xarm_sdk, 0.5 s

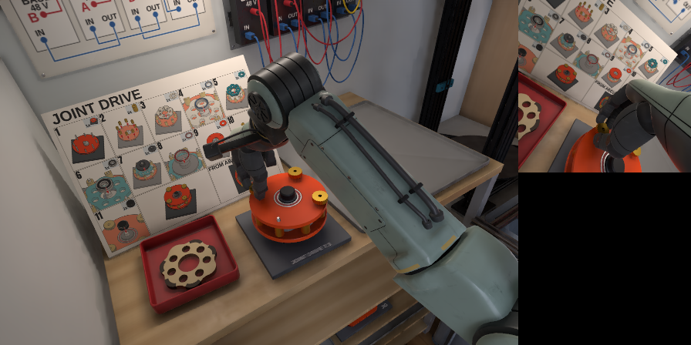R 584 90 112, 0 0 -100, 99 -12 0, 17, tips 20 37 148, 31 72 149, 8 74 149, -13 49 76. Base. Camera 155 265 504, 72 -31 -62, -48 -87 -11
arm.set_servo_cartesian([583.9, 90.1, 111.9, -179.9, 0.0, 82.9])
arm.set_gripper_position(125)
arm.move_thumb(19.7, 36.8, 148.0)
arm.move_index(30.7, 72.0, 149.3)
arm.move_middle(7.9, 73.7, 149.4)
arm.move_ring(-13.5, 48.8, 75.7)
base.move(0.0, 0.0, 0.0)

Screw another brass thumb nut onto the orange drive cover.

arm.set_servo_cartesian([584.1, 90.1, 112.0, -180.0, -0.1, 60.1])
arm.set_gripper_position(1)
arm.move_thumb(25.4, 79.1, 128.3)
arm.move_index(27.4, 51.2, 140.7)
arm.move_middle(6.2, 51.8, 138.0)
arm.move_ring(-13.5, 50.0, 69.8)
base.move(-0.1, 0.0, 0.0)
